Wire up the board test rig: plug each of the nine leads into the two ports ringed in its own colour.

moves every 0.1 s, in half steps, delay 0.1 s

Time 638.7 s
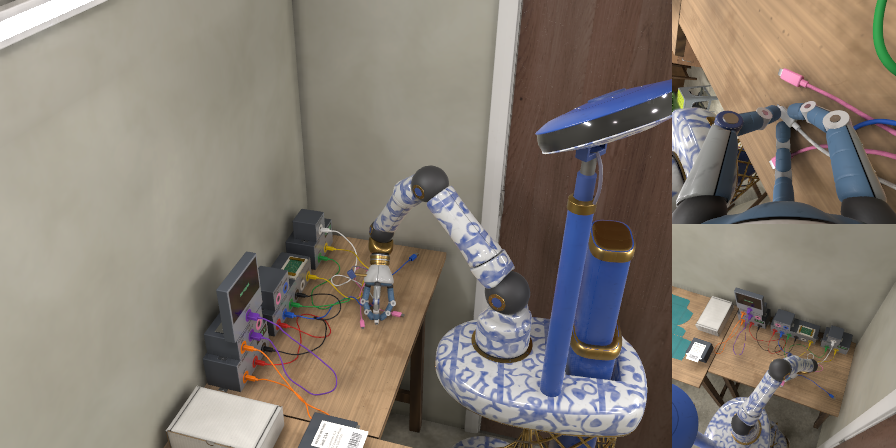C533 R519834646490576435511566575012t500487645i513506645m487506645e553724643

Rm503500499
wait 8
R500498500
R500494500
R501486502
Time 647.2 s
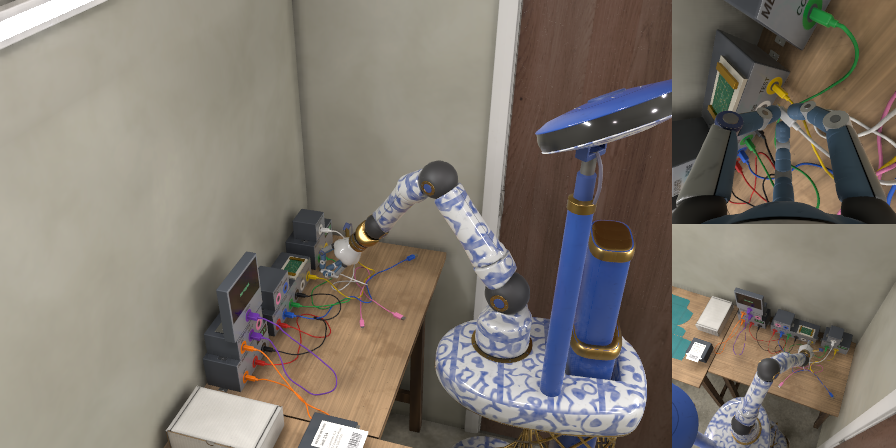C533 R481821689438575523570566473012t500487645i513506645m487506645e556715632

R478512509
R487508504
R492502502
R497500503
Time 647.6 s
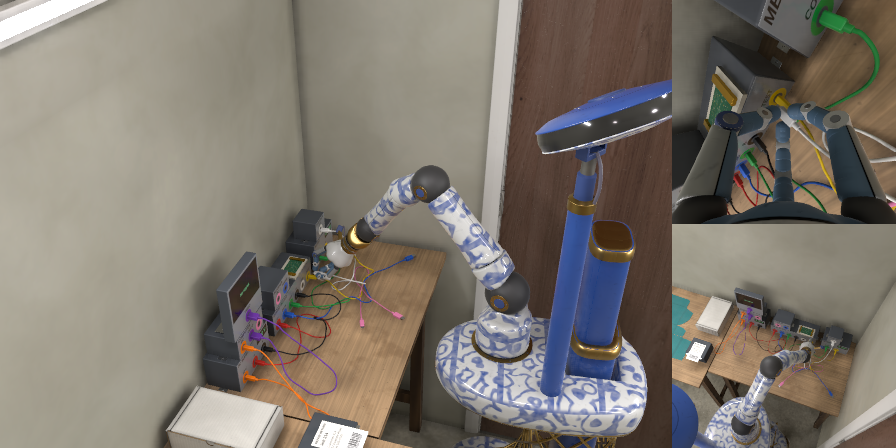C533 R476824691438575524570566473012t500487645i513506645m487506645e552719634

hold
hold
hold
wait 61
R498504501501500502500
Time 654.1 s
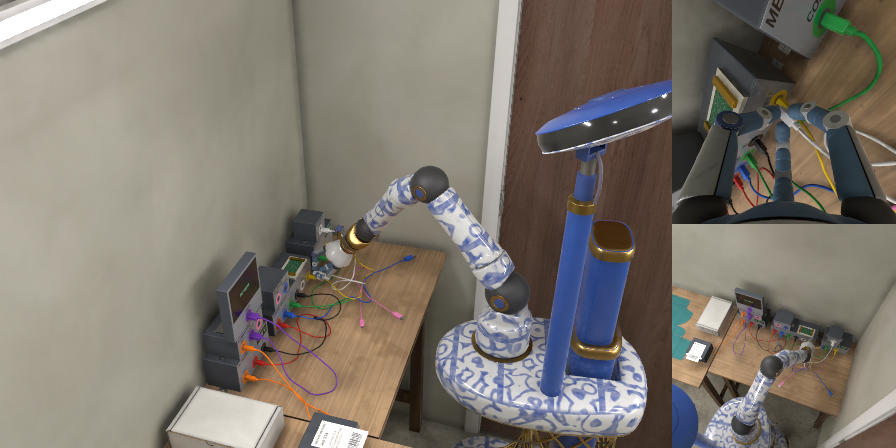C533 R475824692438575524570566473012t500487645i513506645m487506645e552719634

R494506502501502504500
R492508502504500505500
R492506502504500505500
R492506502502500506500
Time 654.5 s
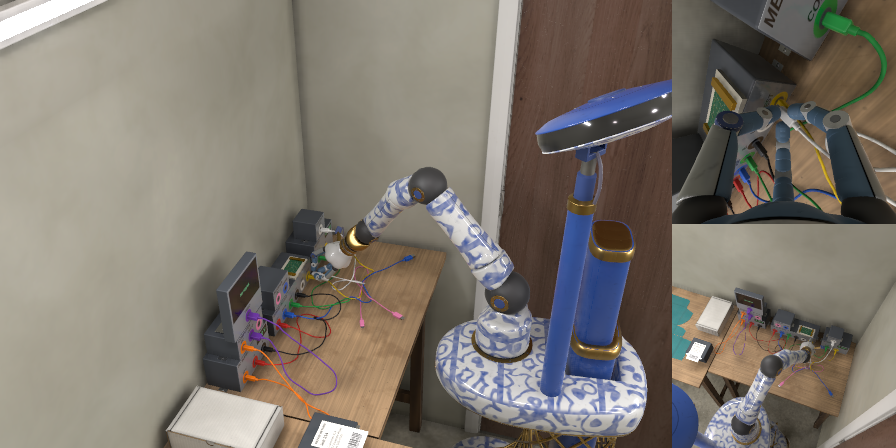C533 R474826692436573525568568473012t500487645i513506645m487506645e551720634

R496508501
R498506501501500504500
R500504500502500506500
hold
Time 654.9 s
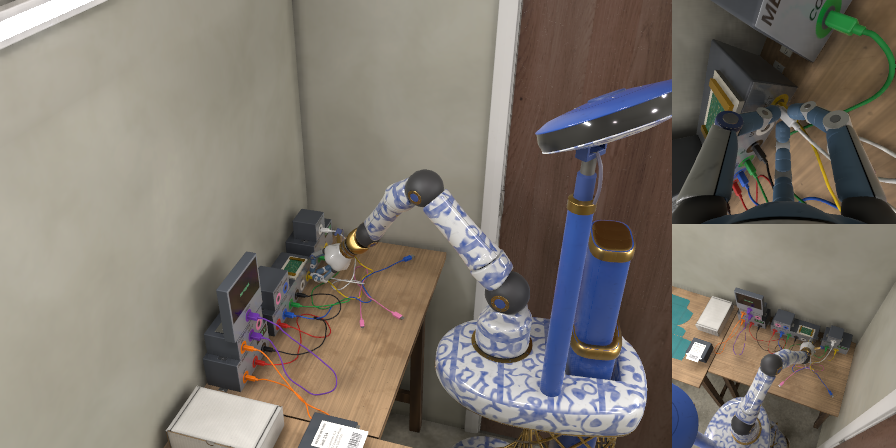C533 R473827692434571526566571474012t500487645i513506645m487506645e549722634

hold
hold
hold
R500502500501500504500t500498501i500502500m500502501
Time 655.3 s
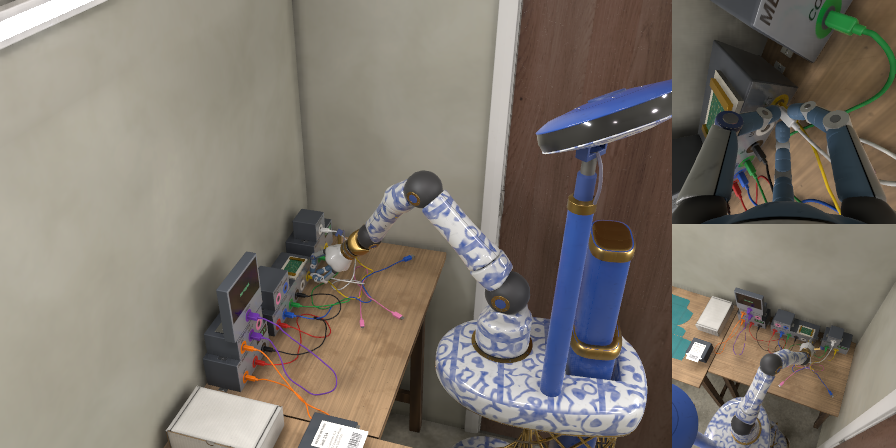C533 R473827692433569526565572474011t500487645i513506645m487505645e548722634

R499504498502500508500
R499506498504500511500
R502506499507500515500
R502506499508500518500i498500500m501500500
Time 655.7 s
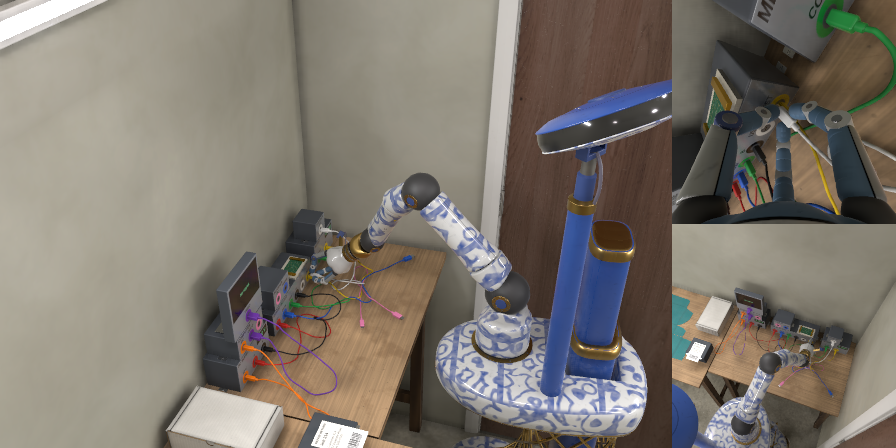C533 R473828692429565527560576476014t500486646i514507646m487507646e546723633

R503506501508500518500
R501508502506500519500
R501508502506500519500
R503506501507500517500t500501500
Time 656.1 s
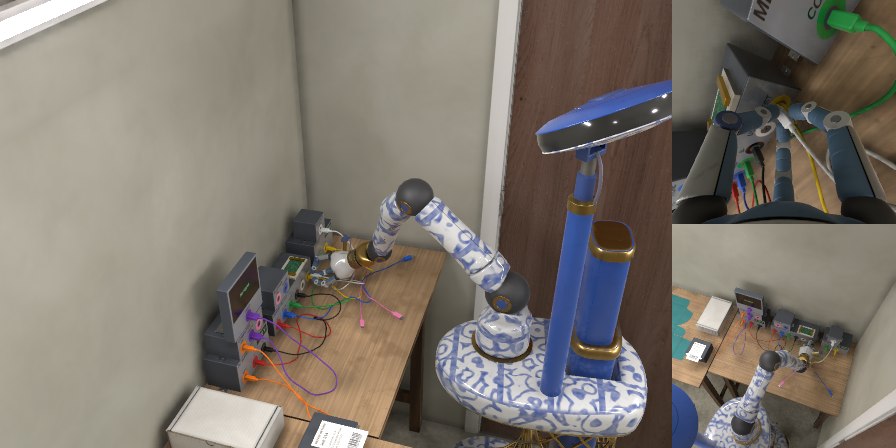C533 R473829692421553530550585480014t500485646i513507646m487507646e542727632

R503504501507500515500
R502504499503502510500
R500504500502502506500m502500500
R500502500501500504500
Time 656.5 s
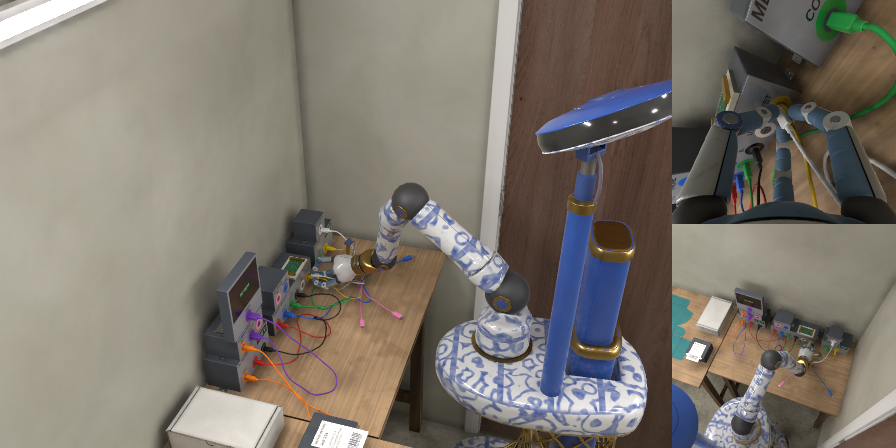C533 R473829692417545533542589483014t500485646i513507646m486507646e540731634

hold
Rm502500499
Ri499499500
Rt500503499i497498499m504499498
Rt500506497i493496496m508497496
Rt500510495i489494493m513494493
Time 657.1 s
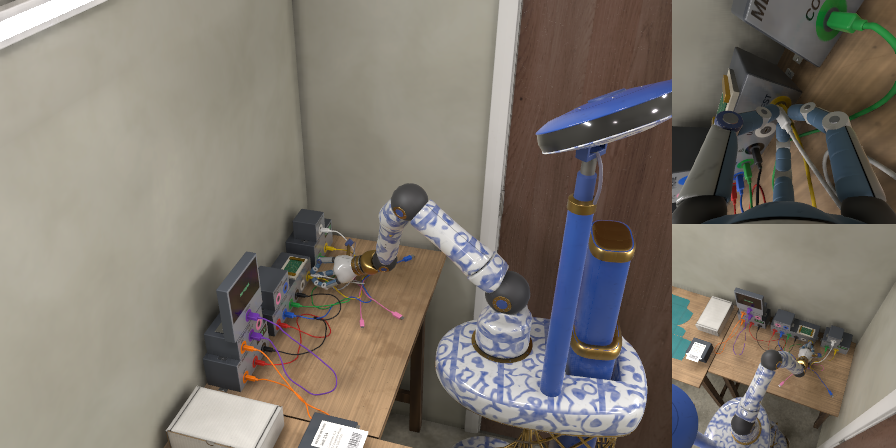C533 R473829692416544532541590484012t500486646i512507646m487506646e539731634

Rt500511495i488493493m514493493
hold
R502498499m513494493
hold
R502498499t500508497i491495495m511495494
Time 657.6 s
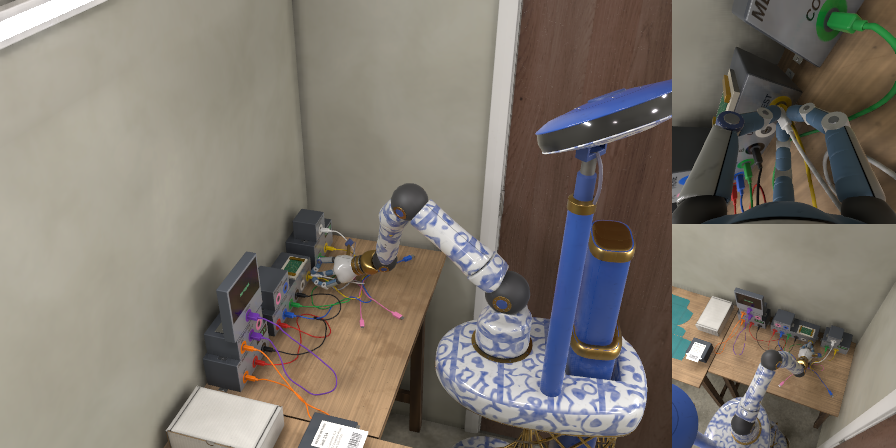C533 R473829692416544533541590484009t500488645i511506645m488506646e539731634

R502496499t500506497i493496496m508496495
Ri492496496m509495495
R502496499t500507496i491495495m511494494
R503496501t500505497i493496496m509495495
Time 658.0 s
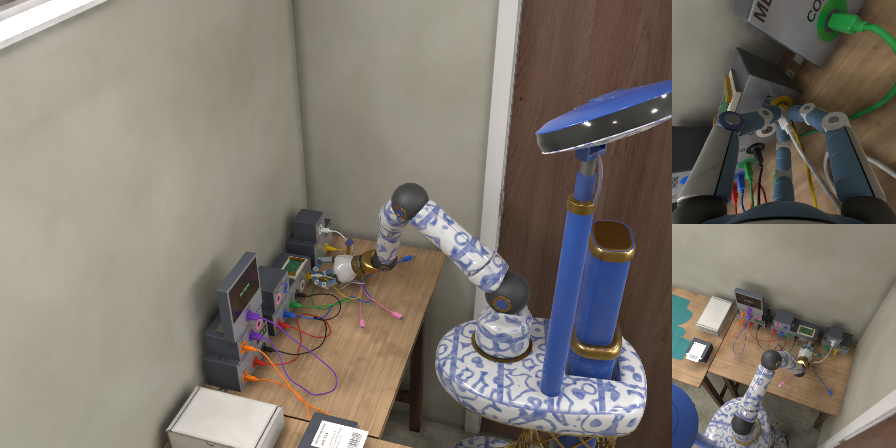C533 R473829692416544533541590484010t500488645i511507645m488506646e540731634

R503494501i492495496m510495495
Rt500507497i491494495m511494494
Ri490493494m513493493
R500496500t500508496i489493493m514493492
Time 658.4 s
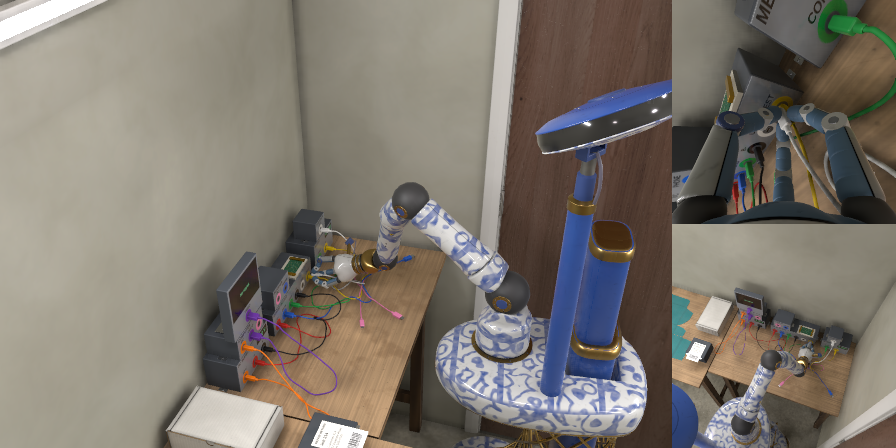C533 R474828692416544532541590484009t500489645i510507645m488506646e540730634

hold
hold
hold
R500494500
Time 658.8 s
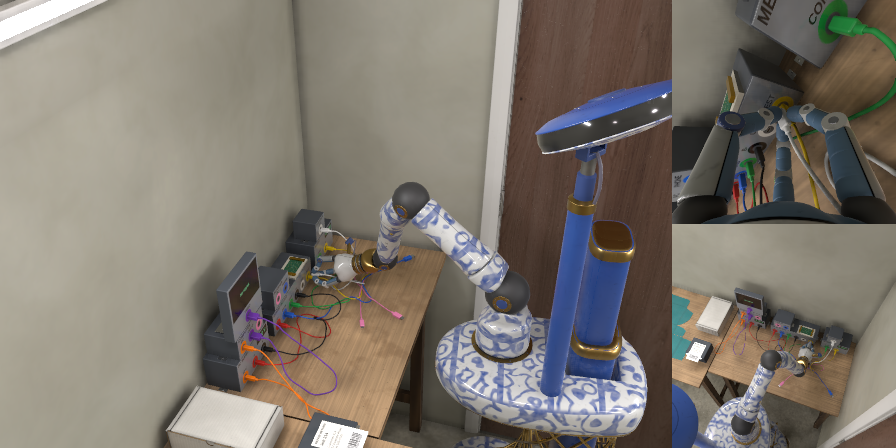C533 R474828692416544533541590484008t500489645i510507645m488506646e540730634

R504490499
R511484496
R516484491t500505498i495496497m510494494
R507488475501498504500t500503499i497498499m506495496
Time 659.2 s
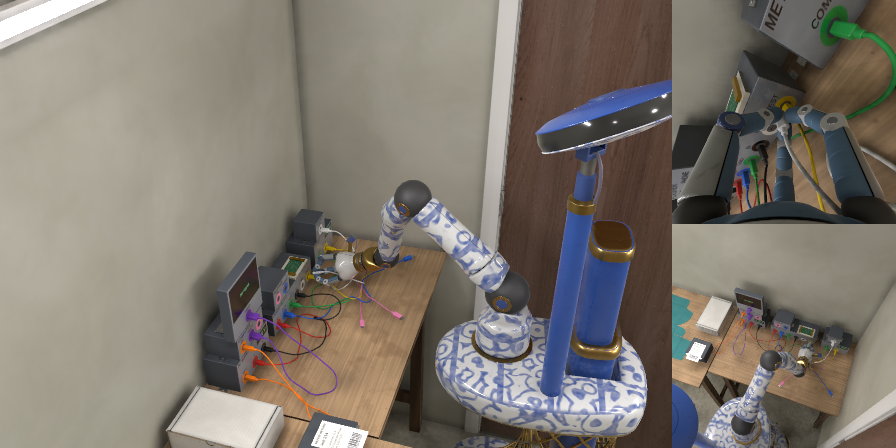C533 R475826692416544533541590484005t500489644i508505643m491506645e541728633

R490496457502498506500
R483500447504498507500t500504498
R484502449505498509500
R488512470
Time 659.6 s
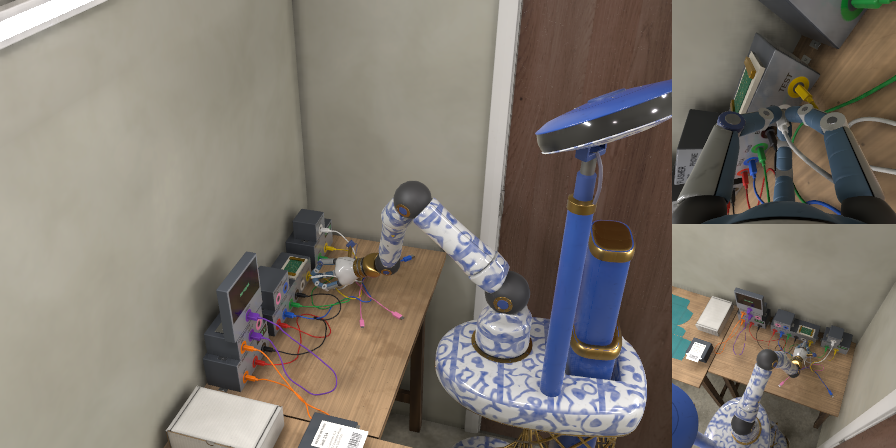C533 R473825683414540532537592486006t500489645i509505644m491506645e541727629

R491522490
R492526501t500506497i494496496m507495496
R494524502
R496516501
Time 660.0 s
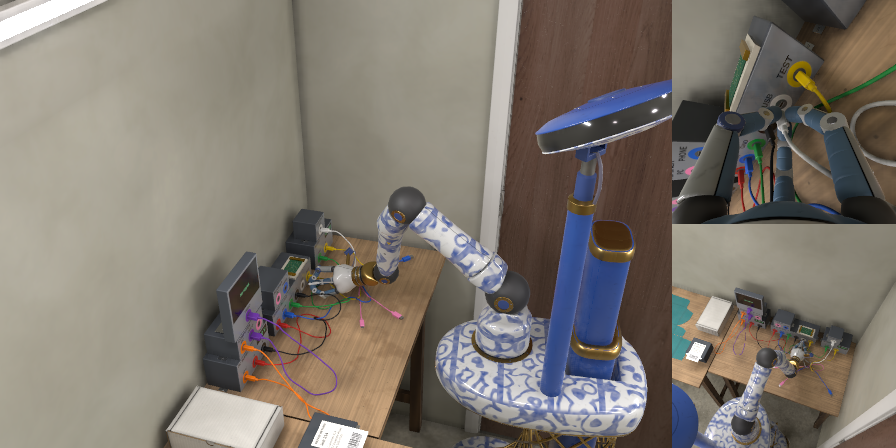C533 R471829681413538532535593487006t500489645i509505644m491506645e537730629

R498508501
hold
hold
R502494499
R504486501
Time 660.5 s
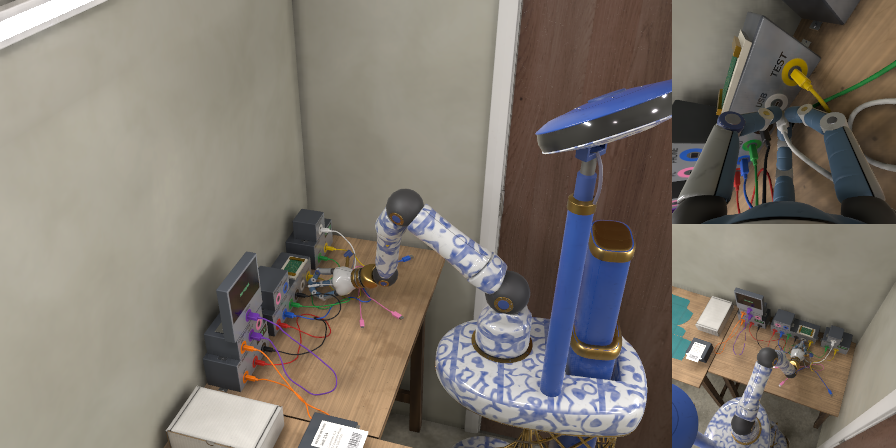C533 R471831681413538532535593487005t500489645i508505644m491506645e536732629

R506478506499500498500
R509476514497500497500
R508482525497500497500
R506490534499500496500
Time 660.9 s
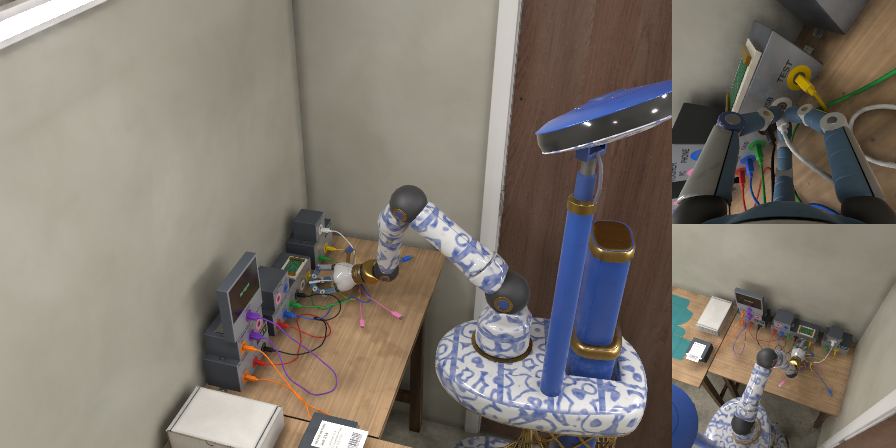C533 R472827682414539532536592486005t500489645i508505644m491506645e539729629

R506498538498500494500
R506500538498500494500
R503504530499500496500
R500506519499500496500
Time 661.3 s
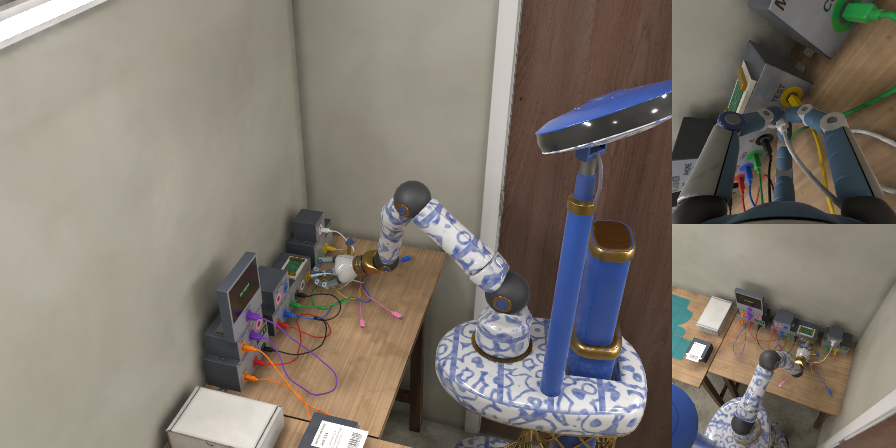C533 R474826688415542531539591485005t500489645i508505644m491506645e541728633

R499504509
hold
R500500500
hold
hold
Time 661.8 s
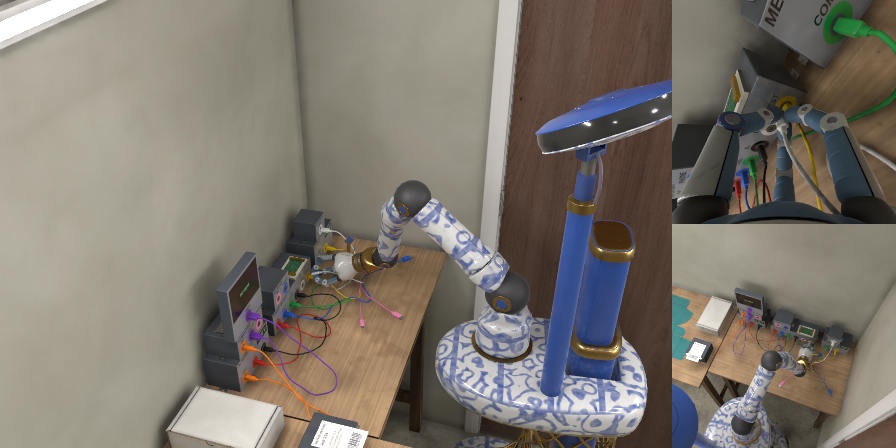C533 R474827692416544531541590484005t500489645i508505644m491506645e541729634

R500502500t500503499i497498499m504497498
R500504500t500501500i499500500m501500500
R500506500t500500499i499500500m501500500
R499508503t500501500i500500499m501500500
R499508503m501500499
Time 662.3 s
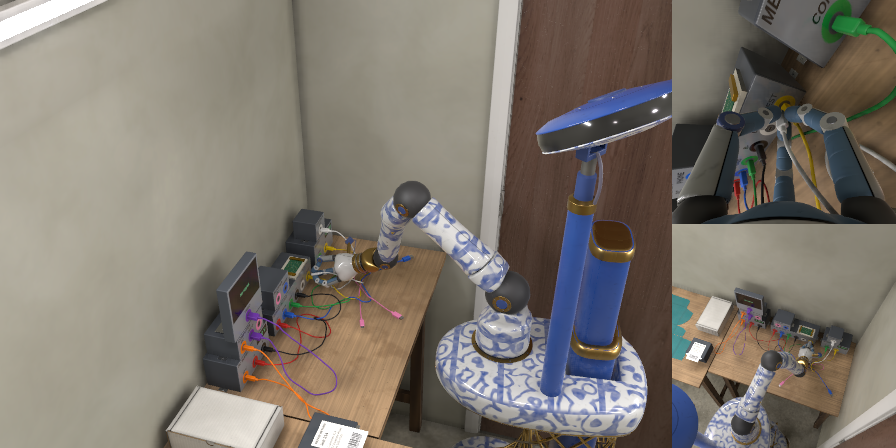C533 R474828692416544531541590484007t500487645i509504644m490506645e541730634

R498508501i500501500
R500508500t500502499
Ri500503501m503500499
Rt500502498i499504502
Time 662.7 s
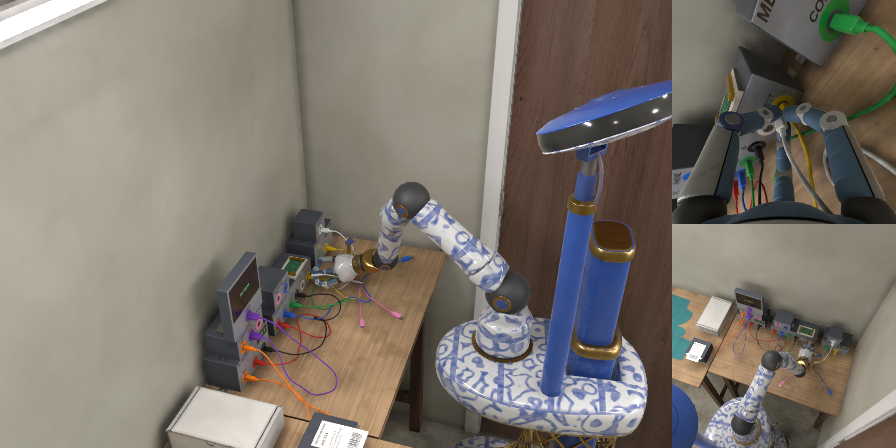C533 R474829692416544531541590484007t500487646i509502643m488506645e540730635

Ri499505502m504500499
Rt500503498i499506502
R498504501m505500498
Rt500503499i500507502m506500498
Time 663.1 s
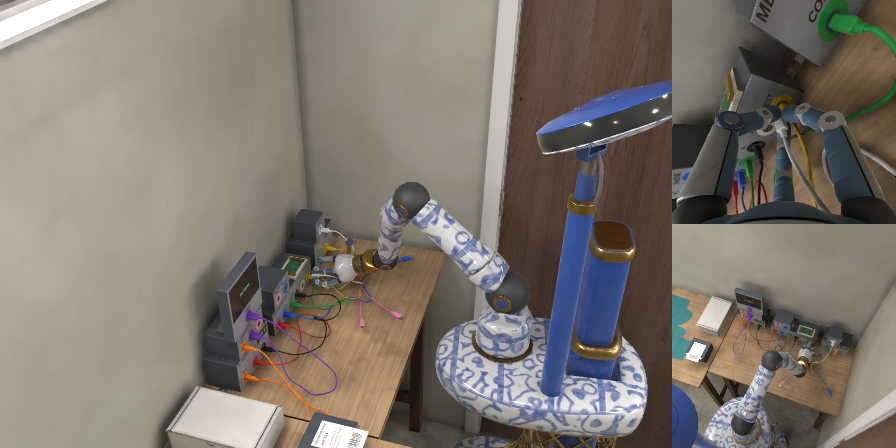C533 R474829692416544531541590484007t500488645i508501643m488507646e540730635

Ri500508502
hold
Rt500503499i500509502m507499497
hold
Ri500510503m508498497
Rt500499501i503509504m502499499
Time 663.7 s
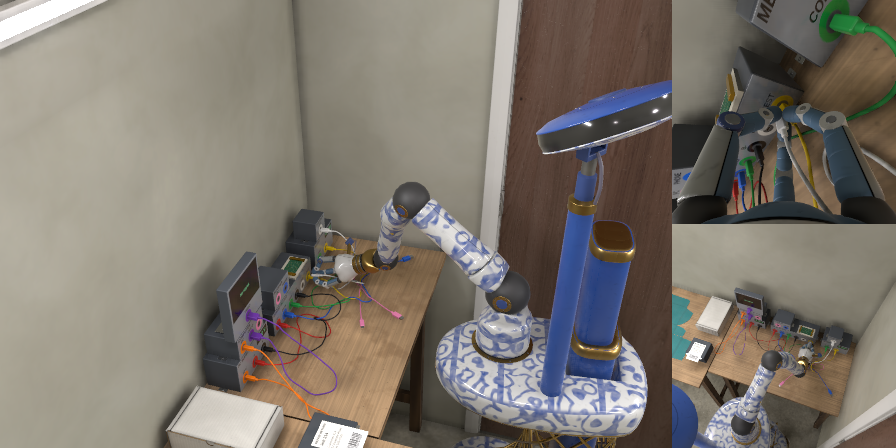C533 R474828692416544531541590484006t500489645i509502643m489507646e540730635

R498502501t500501500i499503501m504497498
R498500501t500504498i495500499m508495496
R500498500t500506497i494499498m509494495
R500494500t500506497i493499497m510494495
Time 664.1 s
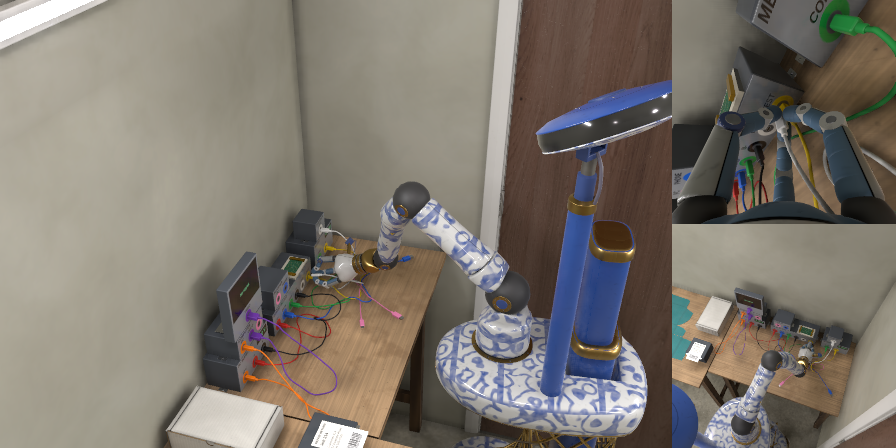C533 R474828692416544531541590484007t500488645i509502643m489507646e540730634

R502492499t500505498i496500498m507495496
R502492499t500503499i498500499m505496497
R504490499
R505486496i498499499
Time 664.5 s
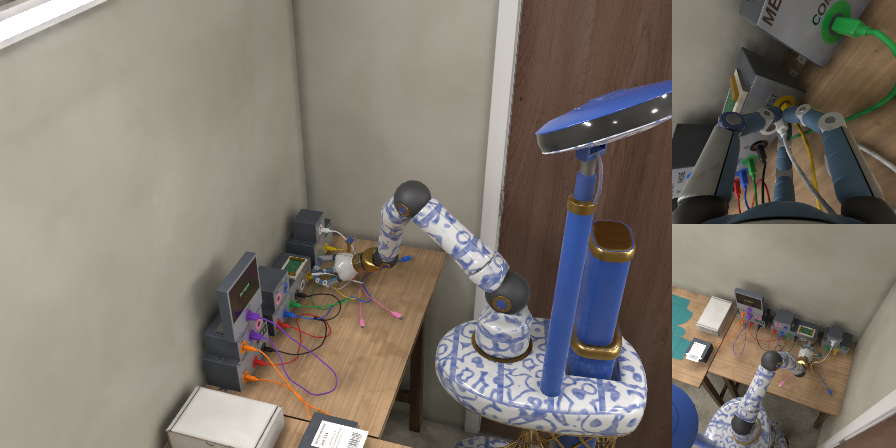C533 R474827692416544531541590484005t500489645i507503643m490507645e541729634

R508484491
R507486489
R506490492
R505494494
